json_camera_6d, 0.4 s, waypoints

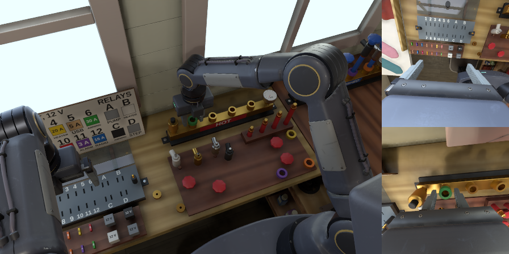R 6 -23 975, -1 53 85, 94 -29 19, 44. L -257 129 632, -1 53 85, 94 -29 19, 110. Base. Camera 884, 1 -53 -85
{"right": {"position": [0.006, -0.023, 0.975], "rotation": [-0.346, -0.796, 0.497, 0.938, -0.288, 0.192], "gripper": 0.044}, "left": {"position": [-0.257, 0.129, 0.632], "rotation": [-0.350, -0.796, 0.494, 0.937, -0.293, 0.191], "gripper": 0.110}, "base": [0.000, 0.000, 0.000]}

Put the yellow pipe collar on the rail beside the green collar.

{"right": {"position": [0.009, -0.032, 0.960], "rotation": [-0.345, -0.800, 0.491, 0.938, -0.288, 0.191], "gripper": 0.044}, "left": {"position": [-0.257, 0.128, 0.632], "rotation": [-0.350, -0.796, 0.493, 0.937, -0.293, 0.192], "gripper": 0.110}, "base": [0.000, 0.000, 0.000]}
